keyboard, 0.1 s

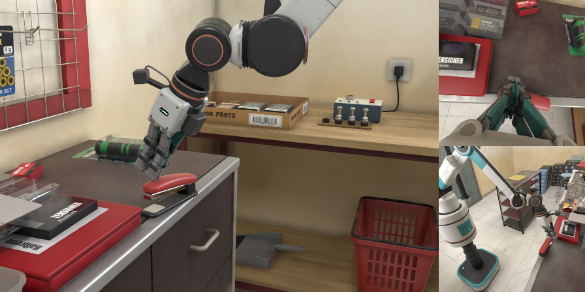R -122 263 821, -43 87 24, 49 0 87, 0. Camera 1261, 0 27 96, 100 -1 0

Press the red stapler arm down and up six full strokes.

> f6
